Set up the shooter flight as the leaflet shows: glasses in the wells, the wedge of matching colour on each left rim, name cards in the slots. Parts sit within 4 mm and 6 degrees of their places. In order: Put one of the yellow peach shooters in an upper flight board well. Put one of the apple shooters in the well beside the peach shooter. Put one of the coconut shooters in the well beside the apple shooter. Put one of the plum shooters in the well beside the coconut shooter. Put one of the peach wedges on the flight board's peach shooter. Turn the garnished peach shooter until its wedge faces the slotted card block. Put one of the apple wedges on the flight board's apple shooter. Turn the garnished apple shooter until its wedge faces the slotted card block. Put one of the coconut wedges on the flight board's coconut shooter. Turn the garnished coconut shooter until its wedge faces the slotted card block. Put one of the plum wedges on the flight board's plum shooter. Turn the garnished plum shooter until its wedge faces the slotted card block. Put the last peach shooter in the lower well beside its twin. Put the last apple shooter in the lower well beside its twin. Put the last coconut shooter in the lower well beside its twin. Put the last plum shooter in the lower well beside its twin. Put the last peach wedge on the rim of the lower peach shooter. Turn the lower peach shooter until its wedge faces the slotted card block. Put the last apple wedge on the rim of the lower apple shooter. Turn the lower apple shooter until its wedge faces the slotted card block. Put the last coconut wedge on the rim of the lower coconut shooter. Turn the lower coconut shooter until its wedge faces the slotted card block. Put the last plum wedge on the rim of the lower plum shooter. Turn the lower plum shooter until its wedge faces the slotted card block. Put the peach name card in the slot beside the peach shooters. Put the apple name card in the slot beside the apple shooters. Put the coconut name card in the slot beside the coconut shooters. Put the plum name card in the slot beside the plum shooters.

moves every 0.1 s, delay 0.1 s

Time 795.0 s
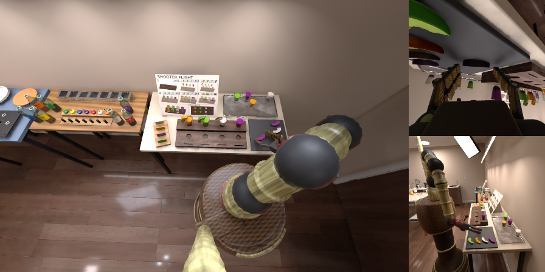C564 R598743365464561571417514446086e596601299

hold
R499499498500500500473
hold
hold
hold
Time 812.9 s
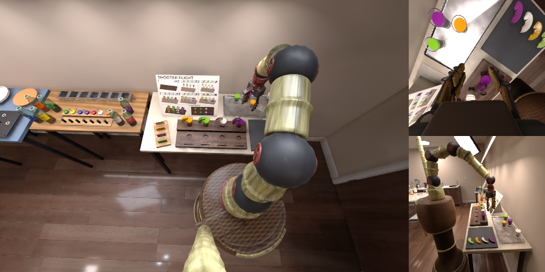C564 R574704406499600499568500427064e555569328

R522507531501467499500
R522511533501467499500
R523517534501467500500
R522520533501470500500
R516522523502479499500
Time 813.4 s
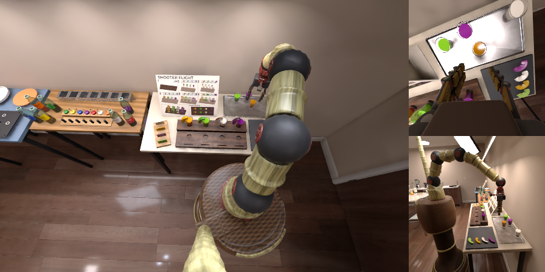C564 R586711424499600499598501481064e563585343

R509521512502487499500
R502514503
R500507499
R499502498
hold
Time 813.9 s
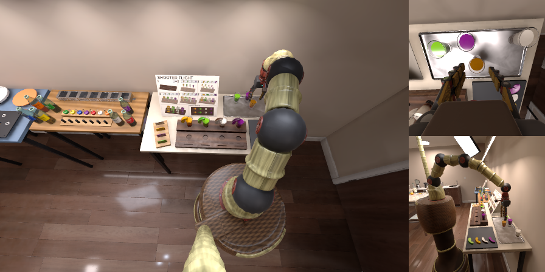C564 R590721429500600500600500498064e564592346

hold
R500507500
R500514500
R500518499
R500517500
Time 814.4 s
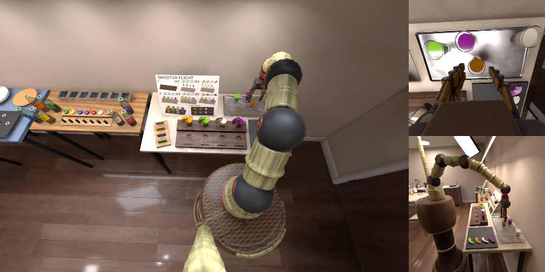C564 R590725430500600500600500497064e565596348

R499513498
R499507498501499500481
R499502498
R499501498500500500500
hold
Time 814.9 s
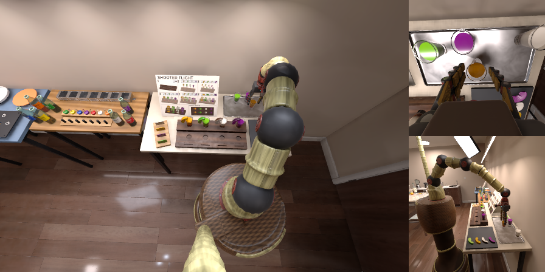C564 R590732430500600501600500498063e565599349

hold
hold
hold
hold
R500498498500500500494
hold
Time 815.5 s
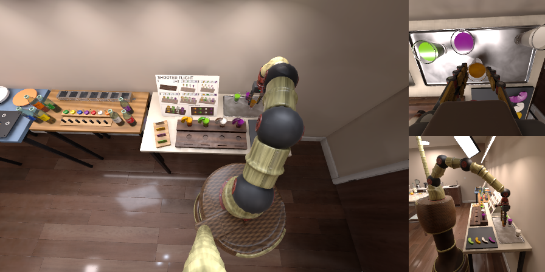C564 R590732430500600500600500498049e565599349

hold
hold
Re497511498
hold
hold
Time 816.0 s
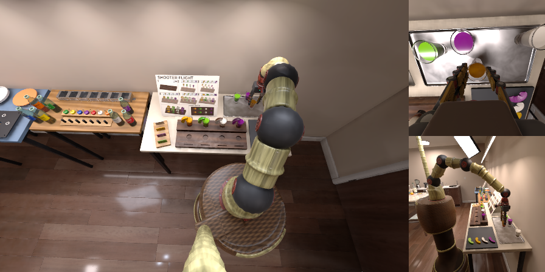C564 R590732430499600500600501498049e565600348

hold
hold
R498485498
R495471496
R483459490
R468456480
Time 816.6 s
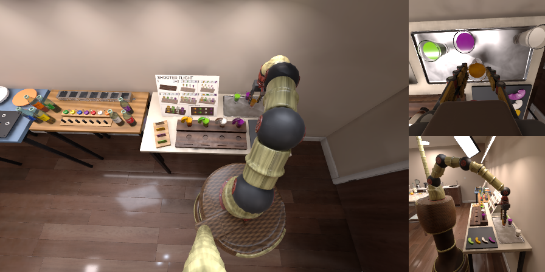C564 R588724429500600501600500498049e562591344

R457458474
R452463472
R450469471
R449471471
R448474469
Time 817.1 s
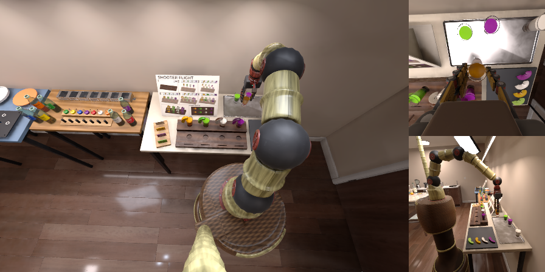C564 R565705416500600501600500498049e549570331

R447475468
R446478467
R445480468
R444482468
R444484468
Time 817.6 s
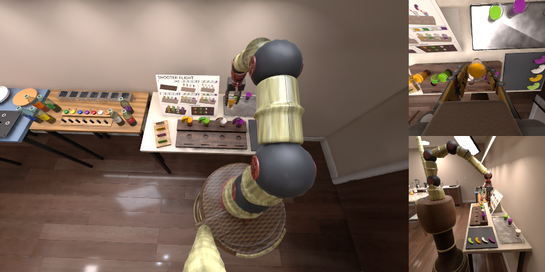C564 R537694399501600501600499498049e536557315

R444487467
R444490467
R443494467
R443498467
R444504467
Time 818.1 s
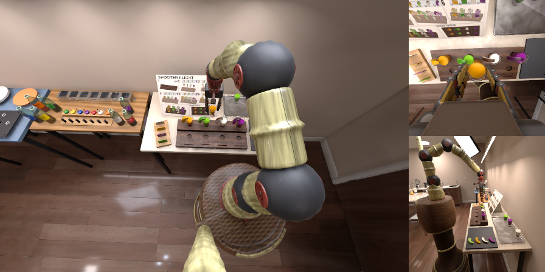C564 R506689382501600501600499498049e526551304

R446510467
R449521470
R455531472
R465544479
R477551486
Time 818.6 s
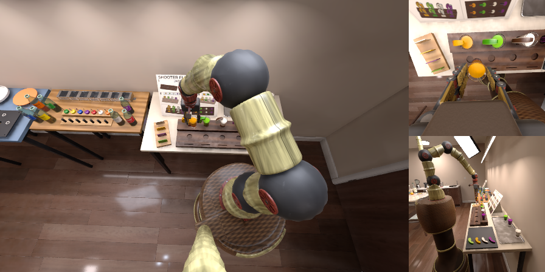C564 R479701367501600501600499498049e513557305

R489549492
R498539497
R501525498
R502512498
R501503499
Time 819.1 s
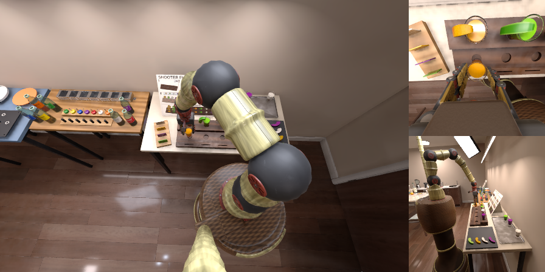C564 R475722364500600500600500498049e507567311

hold
hold
R501499500
hold
hold
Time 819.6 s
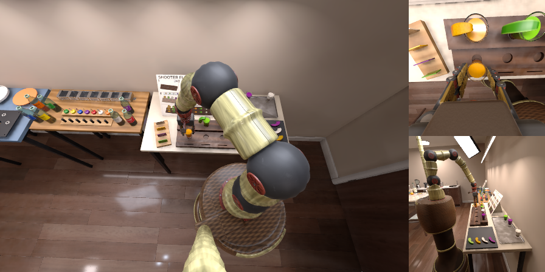C564 R475723364500600500600500498049e507568312

hold
R503498500
hold
hold
hold
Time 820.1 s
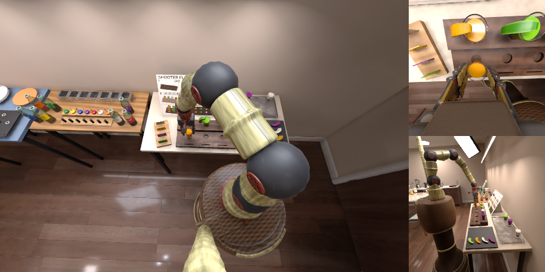C564 R475723364500600500600500498049e507568312

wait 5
R502498500
R501499502
R501500504
R501501503
R501501502
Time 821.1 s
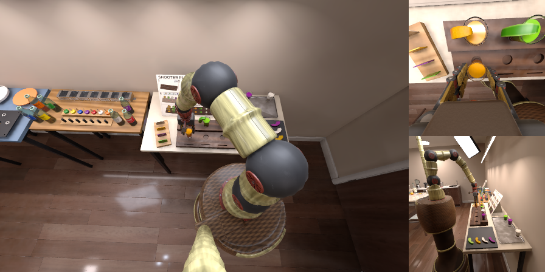C564 R475724366500600500600500498049e507569314

R501501501
R501501500
R501502499
R501502499
R502502499
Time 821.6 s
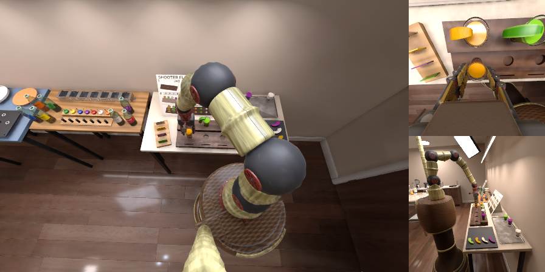C564 R475726366500600500600500498049e506570315

R502503500
R501503500
R501503500
R501502499
R502502499
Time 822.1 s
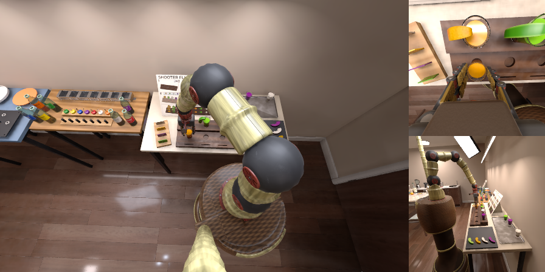C564 R475729366500600500600500498049e506572316

R501501499
R501498499
hold
hold
hold
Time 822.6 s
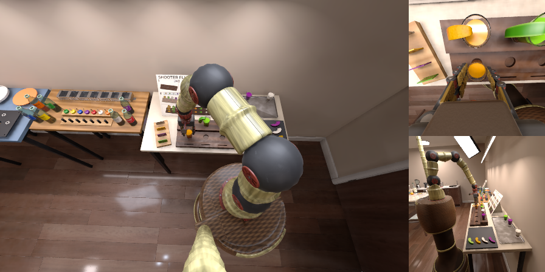C564 R475729366500600500600500498049e505572316

hold
R502498499
R502498499500500500515
hold
hold
hold
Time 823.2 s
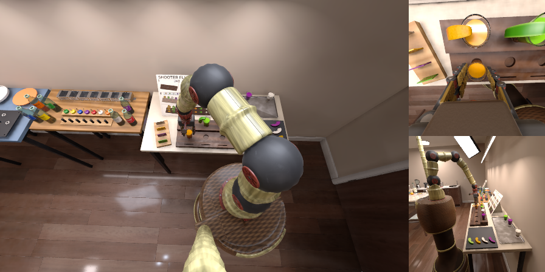C564 R475729366500600500600500498049e506572316

hold
hold
hold
hold
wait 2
R502484499
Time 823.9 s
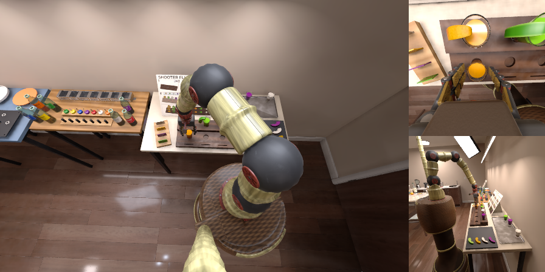C564 R475729366500600500600500498064e505572316

R503468501
R512457510500501500500
R524457518500503500500
R535464530500503500500
R544474538499503500500
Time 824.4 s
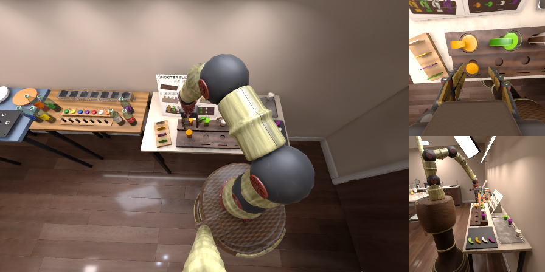C564 R484710374500600501600500495064e515561312

R548483543499504499500
R549490543500504499500
R550494542500504499500
R550496542501505499500
R551499542501505499500
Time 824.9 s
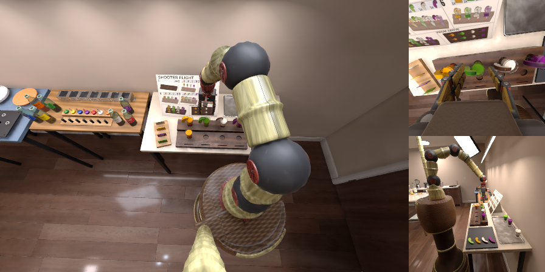C564 R509705397499600500599501487064e526563322

R551501542501504499500
R550503542501504499500
R550505542501505499500
R549506542501505499500
R549508542501504499500
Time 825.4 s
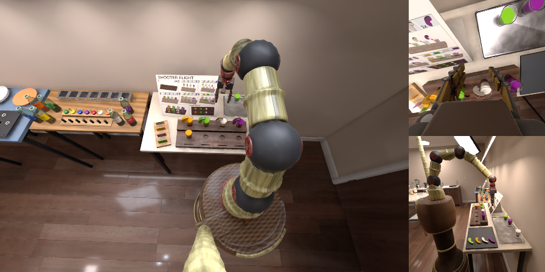C564 R536707420499600499598501479064e537572337

R549510541501503499500
R548512540501503499500
R544513537501503499500
R538515532501503499500
R524516521
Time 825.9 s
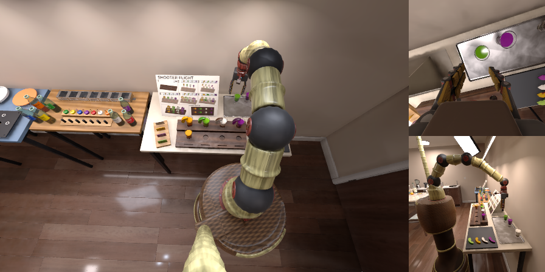C564 R560715440499600499596500473064e549590351

R512516510
R503512502
R500507499
R500503499
Re499511501
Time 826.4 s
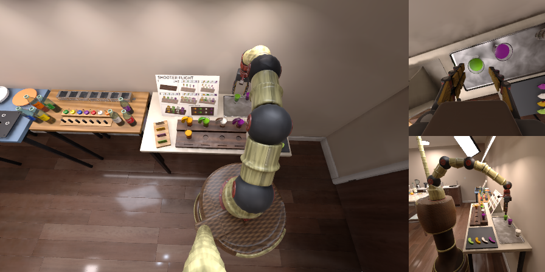C564 R563721444500600499596500473064e551596354

R500499499
hold
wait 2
R498497498
R497497497
hold
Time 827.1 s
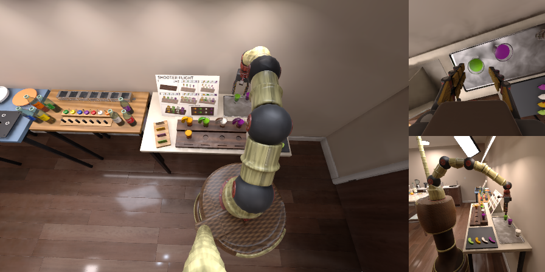C564 R563721443500600500596500473064e551596354

hold
hold
R499505499
R499512500
R499517499
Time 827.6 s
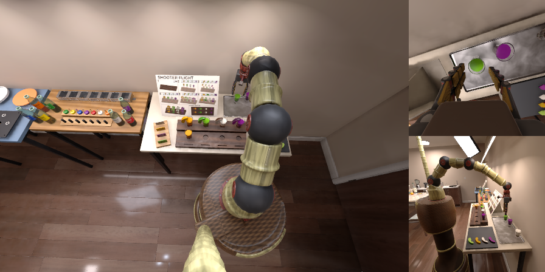C564 R562724444500600499596500473064e551598355

R499517500
R499513498
R499507498501500500481
R499503498
hold
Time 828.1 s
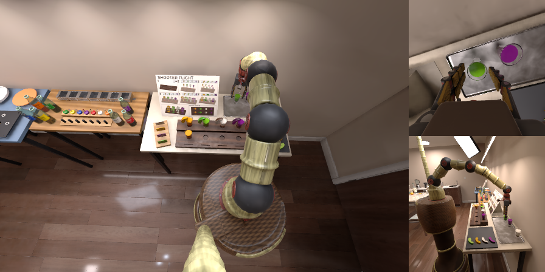C564 R562731443500600500596500473064e551603356

R500499499
hold
hold
hold
hold
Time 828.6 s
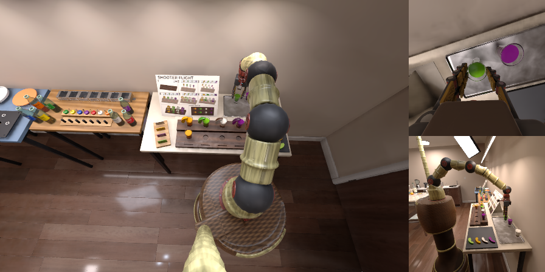C564 R562732444500600500596500473049e551603356

hold
R499497498500500500495
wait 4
R499485498
R497472495
R489462486e493475488
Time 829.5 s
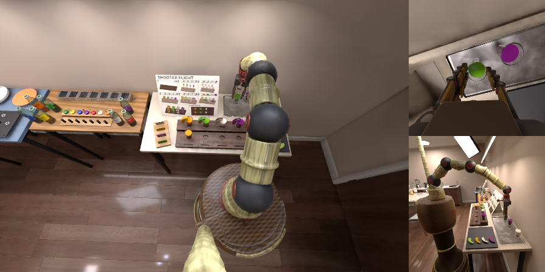C565 R562728443500600500596500473049e550598354

R481460473e489470481
R473459464
R469461458
R467465456499499500500
R467468455
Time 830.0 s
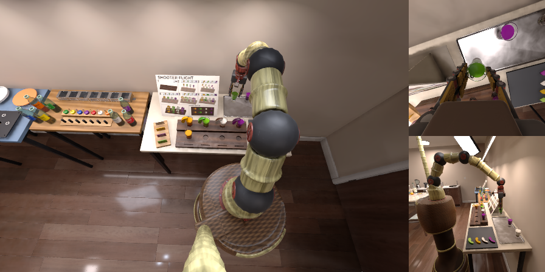C564 R550708427500600501596500473049e543575338

R466471454
R465473452
R463476451499499501500
R463479450
R462484450498499500500
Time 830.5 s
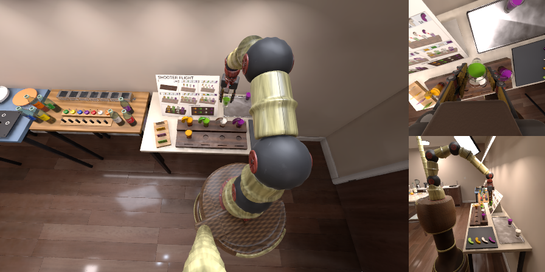C564 R531694402500600502597500474049e535557317

R462489449498499500500
R462497449
R463505450499499501500
R466518453
R470532460499499501500
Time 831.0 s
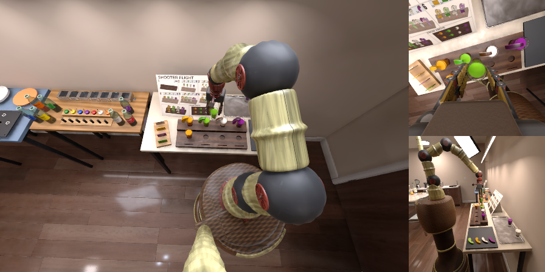C564 R511693377501600501597500476049e528551302

R479546471
R488553482
R495549491
R500538496
R501523497
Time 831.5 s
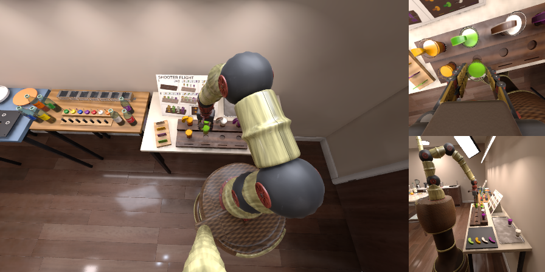C564 R502718365501600500597499476049e521562311

R502512497
hold
R501500499
hold
hold
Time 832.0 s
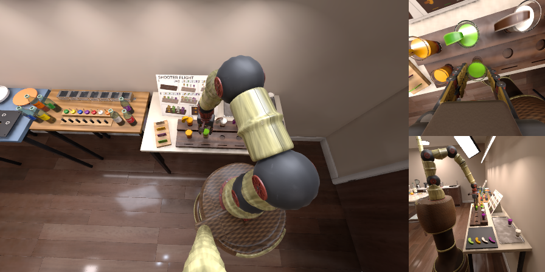C564 R502723365500600500597500476049e521565313

R501498500
hold
R502498500
R503498500
R503498500
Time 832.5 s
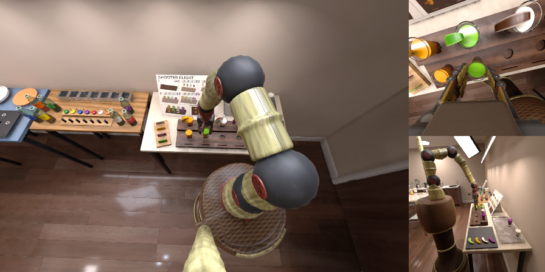C564 R503723365500600500597500476049e521565313

hold
hold
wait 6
R501500499
R501502498
R502503498
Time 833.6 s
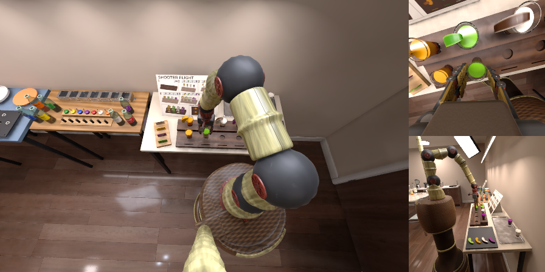C564 R503724365500600500597500476049e521565314

R502502499
R501502499
R501502499
R501503499
R501503500
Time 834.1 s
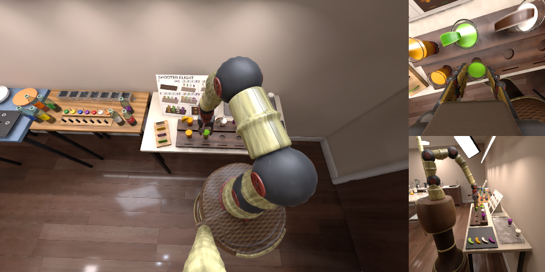C564 R503727365500600500597500476049e520567315

R501504499
R501503499
R501502499
R501501500
R501501499
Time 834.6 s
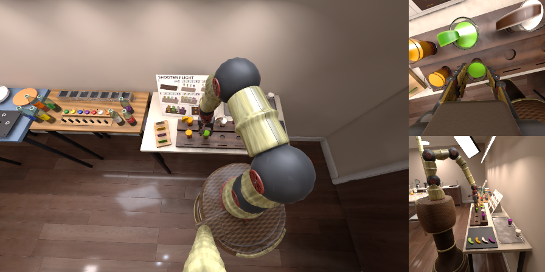C564 R503729365500600500597500476049e520568316

R501498499
hold
hold
hold
hold
hold
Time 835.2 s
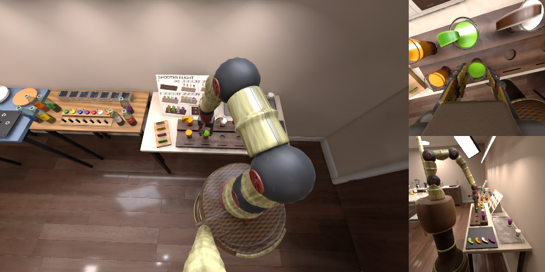C564 R503729365500600500597500476049e520568316

R501499499500500500515
hold
hold
hold
hold
hold
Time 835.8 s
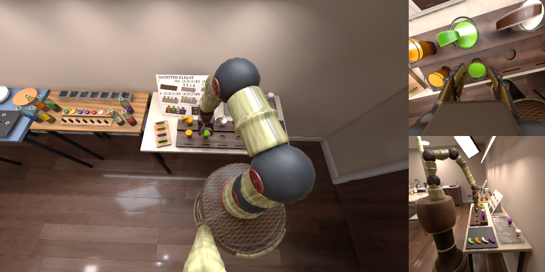C564 R503729365500600500597500476064e520568316

hold
hold
R502483500
R504468501
R514458508500499500500
R528459516500498500500
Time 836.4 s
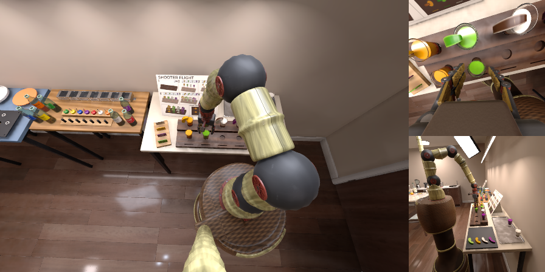C564 R506718366500600501597500477064e523561311

R541466527500498500500
R550475533499498500500
R554483537499498499500
R555488537500497499500
R555492535500497499500
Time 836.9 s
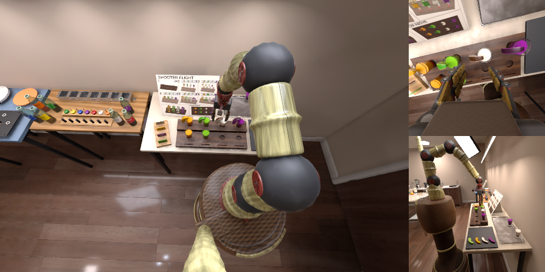C564 R530706384499600500598501481064e535558315

R556494535501497499500
R556496535501497499500
R556497535501497498500
R555499536501497498500
R555501536500497499500
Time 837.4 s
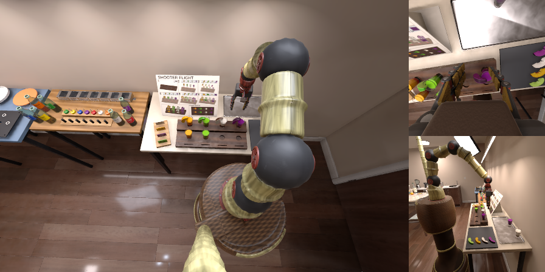C564 R560705403499600500599501487064e549564327

R555502536500497499500
R555503535501497499500
R554504534501497498500
R554504534501497498500
R554505535501497499500
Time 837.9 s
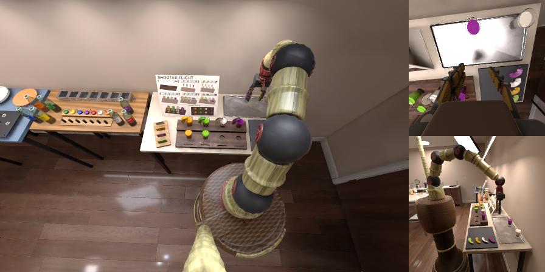C564 R589707423499600499600501493064e563578340

R554507535502498499500
R552509534502498499500
R549509532501498499500
R543509527501498499500
R537510524
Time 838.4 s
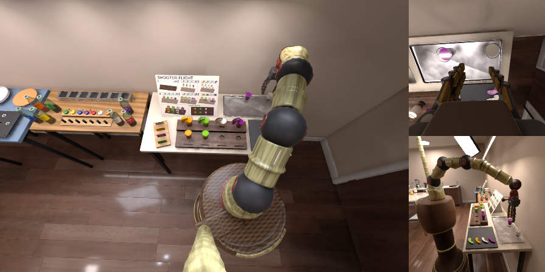C564 R616713441499600499600501497064e577601352

R530510519501499498500
R519513511501499498500
R509513505
R503510501
R500505499
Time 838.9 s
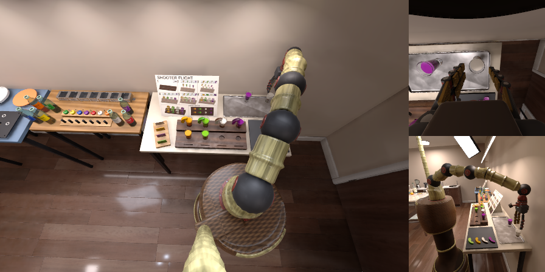C564 R625720447500600499600500498064e582616356

R499502497501500500500
hold
hold
hold
hold
hold
